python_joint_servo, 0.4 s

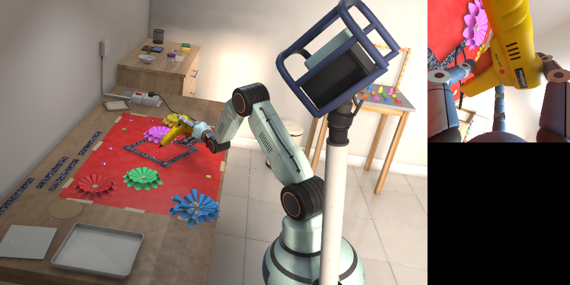R joints 52 42 101 0 -52 21, 419 -607 899, 59 -79 -15, -8 -24 97, 77, tips 0 -53 146, 63 34 147, -11 8 145. Torso joints 158. Base. Camera 218 1137 1722, 4 -89 -45, -99 -11 13
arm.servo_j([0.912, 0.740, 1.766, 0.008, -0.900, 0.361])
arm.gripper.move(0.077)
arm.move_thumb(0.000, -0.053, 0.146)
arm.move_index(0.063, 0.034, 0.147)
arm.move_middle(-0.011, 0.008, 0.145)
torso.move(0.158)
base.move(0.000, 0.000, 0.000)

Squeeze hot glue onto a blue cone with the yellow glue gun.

arm.servo_j([0.869, 0.886, 1.664, 0.126, -0.920, 0.372])
arm.gripper.move(0.062)
arm.move_thumb(-0.001, -0.042, 0.146)
arm.move_index(0.059, 0.032, 0.148)
arm.move_middle(-0.011, 0.001, 0.143)
